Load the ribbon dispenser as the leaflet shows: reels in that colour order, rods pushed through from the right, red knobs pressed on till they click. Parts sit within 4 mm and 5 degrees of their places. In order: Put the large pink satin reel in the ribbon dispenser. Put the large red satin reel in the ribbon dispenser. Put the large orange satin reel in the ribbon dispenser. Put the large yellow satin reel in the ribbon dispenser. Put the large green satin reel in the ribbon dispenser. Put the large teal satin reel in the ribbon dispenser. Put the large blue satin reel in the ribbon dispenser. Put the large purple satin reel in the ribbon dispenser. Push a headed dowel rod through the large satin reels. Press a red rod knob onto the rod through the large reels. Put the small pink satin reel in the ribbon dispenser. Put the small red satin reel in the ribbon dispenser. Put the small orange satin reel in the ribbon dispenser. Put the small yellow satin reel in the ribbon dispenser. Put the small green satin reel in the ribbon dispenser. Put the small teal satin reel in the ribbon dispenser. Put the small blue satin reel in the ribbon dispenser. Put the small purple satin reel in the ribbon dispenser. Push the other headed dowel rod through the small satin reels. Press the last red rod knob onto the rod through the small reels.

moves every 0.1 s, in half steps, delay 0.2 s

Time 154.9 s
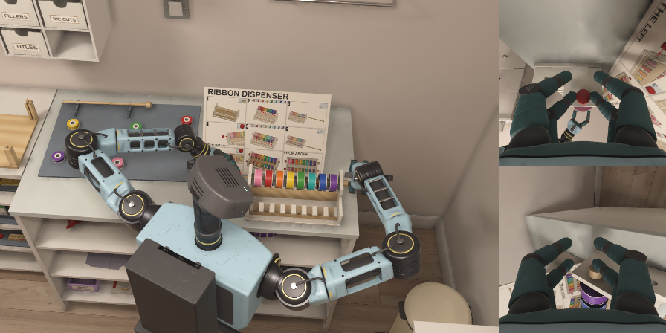C551 R595863535504581559495559420030t519477631i519523631m481523631r481478631e600805428 L493868538564577496506500600029t519523631i519477631m481483633r481519633e385815517

L516502497
L513500497
L510498497
L506498498
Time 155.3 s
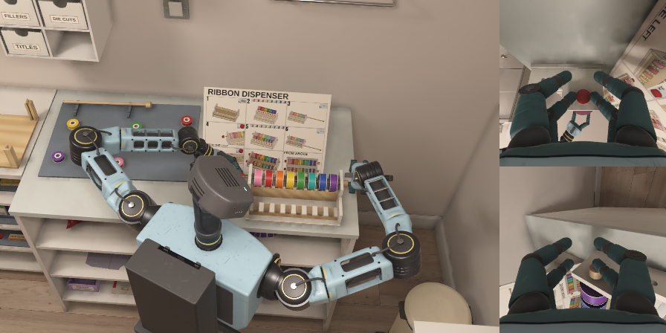C551 R595864535504581559495559420030t519477631i519523631m481523631r481478631e600805428 L495870537564577496506500600029t519523631i519477631m481483633r481519633e387814519

Rm500501500
hold
hold
L502500499
L503500497
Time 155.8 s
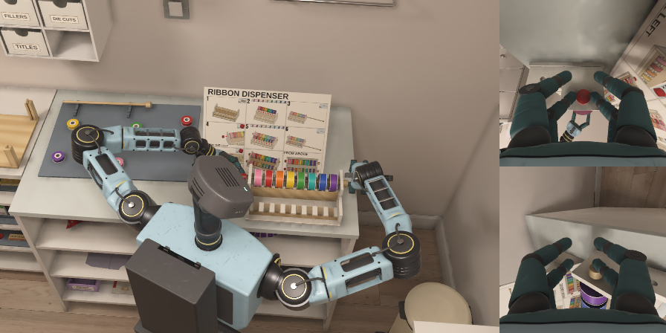C551 R595864535504581559495559420030t519477631i519523631m481523631r481478631e600805428 L497870537564577496506500600029t519523631i519477631m481484633r481519633e388813520

L506500498
L506498498
L506498498
hold
hold
